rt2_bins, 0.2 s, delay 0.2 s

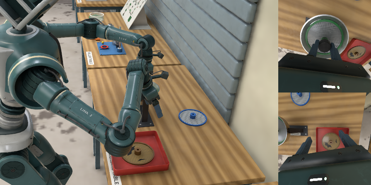R 476 -201 211, 39 3 -92, 6 -100 -1, 90. L 540 58 167, 0 -1 -100, -7 -100 1, 37. Base. Camera -26 -1186 941, 35 78 -52, 93 -37 6

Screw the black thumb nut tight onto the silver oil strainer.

0 128 128 128 128 128 128 45 128 129 128 128 128 102 194 128 128 128
